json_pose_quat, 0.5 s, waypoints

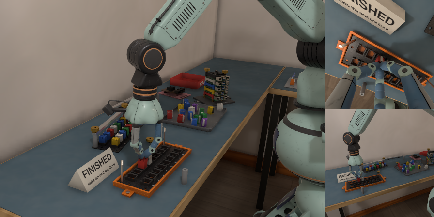R 344 412 60, 0 0 -100, 1 -100 0, 1, tips 0 -8 147, 8 5 147, -6 4 147. Base. Camera -42 1105 465, 41 -85 -34, -89 -45 5
{"arm": {"position": [0.344, 0.412, 0.060], "rotation": [0.002, -1.000, -0.003, -0.001], "gripper": 0.001, "thumb": [0.000, -0.008, 0.147], "index": [0.008, 0.005, 0.147], "middle": [-0.006, 0.004, 0.147]}, "base": [0.000, 0.000, 0.000]}

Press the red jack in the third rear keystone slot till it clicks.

{"arm": {"position": [0.345, 0.411, 0.040], "gripper": 0.000, "thumb": [0.000, 0.000, 0.144], "index": [-0.002, -0.001, 0.143], "middle": [0.005, -0.002, 0.142]}}
